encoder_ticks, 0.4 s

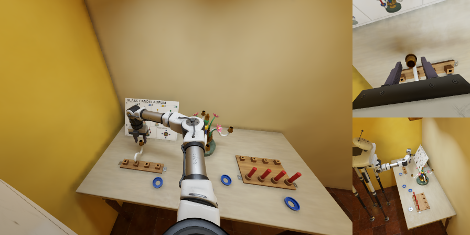R joints -10 90 -98 75 -84 83 -109, 644 443 885, -6 -2 -100, 23 -97 0, 50. Torso joints 682. Base. Camera 250 32 1486, 73 29 -62, 37 -93 0
1938,3071,929,2902,1088,2994,802,50,682,0,0,2048

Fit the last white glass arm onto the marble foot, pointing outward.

1938,3062,920,2903,1076,2980,805,50,682,0,0,2048
